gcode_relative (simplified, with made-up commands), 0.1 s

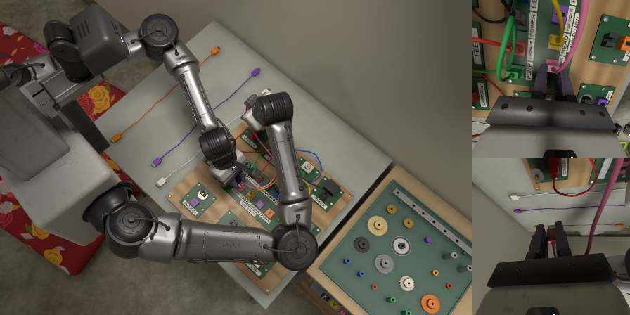R 482 -161 173, 8 44 -90, -99 -10 -14, 17. L 343 -252 51, 5 -44 -90, -100 -10 0, 17. Base. Camera 106 -503 1185, 24 25 -94, 75 -66 1

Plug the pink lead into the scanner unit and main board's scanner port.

T1 G91 G1 X0.0 Y0.0 Z0.0 A0.0 B0.0 C0.0 S0.0
T2 G91 G1 X0.0 Y0.0 Z0.0 A0.0 B0.0 C0.0 S0.0
